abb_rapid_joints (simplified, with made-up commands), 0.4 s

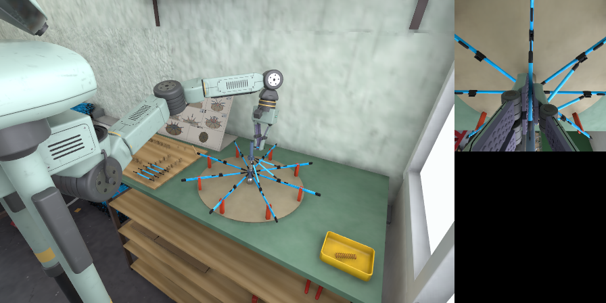R joints -15 105 91 66 63 105 125, 754 -203 137, -27 -1 -96, 1 -100 0, 3. Torso joints 598. Base. Camera 25 -530 562, 73 48 -50, 54 -84 -1
MoveAbsJ [-15.1,105.4,90.8,66.1,62.9,104.6,125.5], v10, fine, tool0;
g_MoveTo 3.4;
Set_torso [597.7];
Set_base [0.0,0.0,0.0];

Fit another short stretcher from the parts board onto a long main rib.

MoveAbsJ [-15.3,105.0,90.9,66.9,63.0,104.2,125.5], v10, fine, tool0;
g_MoveTo 0.0;
